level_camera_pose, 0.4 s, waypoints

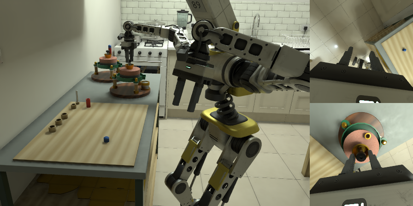R -154 360 1641, 0 100 0, 46 0 89, 40. L 89 281 699, -24 95 -19, -63 0 77, 50. Base. Camera 575, 1 37 93, 100 -2 0
R462590660500600500546500589040 L522570425476595481437500577050 B500500500

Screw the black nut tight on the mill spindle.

R461590660500600501463500593040 L522570425476595480437500577050
